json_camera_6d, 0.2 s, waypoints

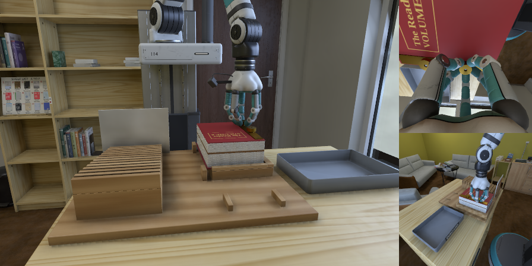R 133 -38 789, 1 96 26, 63 -21 75, 20, tips 0 -18 146, 17 -5 146, 12 14 146, -10 15 147, -17 -6 146. Base. Camera 303, -1 -96 -26
{"arm": {"position": [0.133, -0.038, 0.789], "rotation": [-0.777, -0.157, 0.609, 0.629, -0.211, 0.748], "gripper": 0.020, "thumb": [0.000, -0.018, 0.146], "index": [0.017, -0.005, 0.146], "middle": [0.012, 0.014, 0.146], "ring": [-0.010, 0.015, 0.147], "little": [-0.017, -0.006, 0.146]}, "base": [0.000, 0.000, 0.000]}

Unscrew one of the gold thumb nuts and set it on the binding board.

{"arm": {"position": [0.133, -0.039, 0.788], "rotation": [-0.976, -0.048, 0.211, 0.216, -0.261, 0.941], "gripper": 0.005, "thumb": [0.000, -0.008, 0.140], "index": [0.000, -0.001, 0.137], "middle": [0.001, 0.002, 0.137], "ring": [0.001, 0.000, 0.136], "little": [-0.003, 0.002, 0.137]}, "base": [0.000, 0.000, 0.000]}
